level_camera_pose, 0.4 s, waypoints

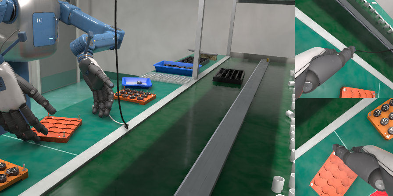R -347 342 1001, 30 57 76, 22 73 -64, 27, tips 98 125 123, 43 165 166, 9 181 174, -28 169 167, -61 140 145. L -220 346 1164, -24 42 -87, -83 -56 -4, 25, tips 97 -124 123, 43 -165 166, 8 -176 176, -26 -163 170, -60 -139 146. Camera 1196, 1 28 96, 100 -5 0
R413586500530557576522573436027t500500500i500500500m500500500r500500500l500500500 L445587541476542413417444496025t500500500i500500500m500500500r500500500l500500500

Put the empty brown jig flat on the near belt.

R413586510545554571510576436025m497495502r501497501l500499500 L445588541475541412418443497025t500499500r494494497l496496498
